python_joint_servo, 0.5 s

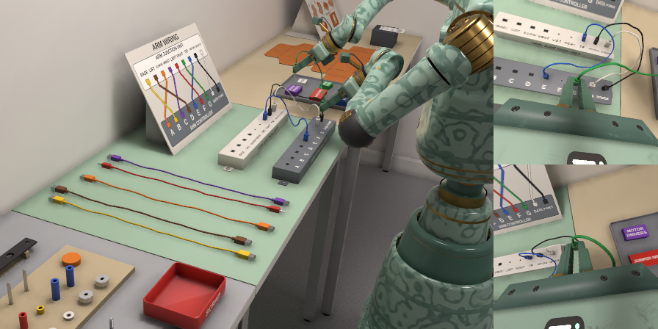R joints 107 42 -124 115 50 -69 -61, 566 -201 163, 71 0 -70, 1 -100 0, 11. L joints 48 9 -78 118 52 -140 -48, 417 -14 128, 70 1 -71, 1 -100 -1, 11. Torso joints 324. Base. Camera 71 1572 729, 30 -84 -45, -92 -37 7
right.servo_j([1.863, 0.736, -2.167, 2.014, 0.874, -1.203, -1.068])
right.gripper.move(0.011)
left.servo_j([0.837, 0.152, -1.369, 2.058, 0.901, -2.450, -0.836])
left.gripper.move(0.011)
torso.move(0.324)
base.move(0.000, 0.000, 0.000)

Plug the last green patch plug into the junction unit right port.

right.servo_j([1.858, 0.754, -2.163, 2.022, 0.865, -1.201, -1.077])
right.gripper.move(0.000)
left.servo_j([0.910, 0.176, -1.476, 1.926, 0.785, -2.193, -0.881])
left.gripper.move(0.000)
torso.move(0.321)
